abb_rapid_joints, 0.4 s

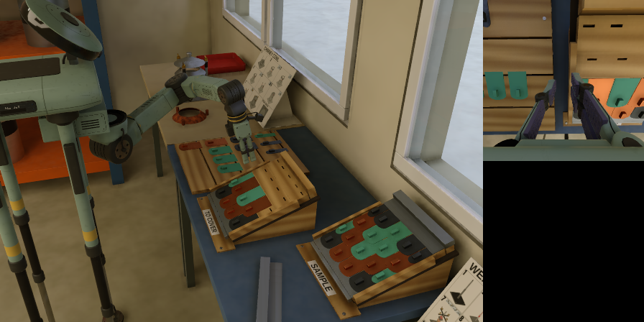R joints -37 104 69 112 81 100 -73, 669 -158 135, 22 -2 -97, -7 -100 1, 26. Torso joints 574. Base. Camera 169 -1491 942, 29 81 -50, 94 -34 0
MoveAbsJ [-37.3,104.3,68.9,111.8,81.0,99.7,-73.3], vmax, fine, tool0;
g_MoveTo 26.4;
Set_torso [574.3];
Set_base [0.0,0.0,0.0];

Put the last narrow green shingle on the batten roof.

MoveAbsJ [-46.5,103.0,71.4,105.2,80.0,99.0,-56.9], vmax, fine, tool0;
